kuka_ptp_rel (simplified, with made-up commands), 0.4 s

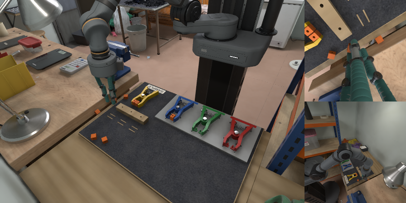R joints 56 -41 43 93 -16 51 -125, 544 -251 50, 1 -4 -100, 99 14 0, 21. Torso joints 763. Base. Camera 902 261 529, -59 -48 -65, -59 81 -7

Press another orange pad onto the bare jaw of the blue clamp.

PTP_REL {A1 -11.20, A2 -9.51, A3 -4.62, A4 8.68, A5 -26.81, A6 5.20, A7 50.45}
GRIP(9.3)
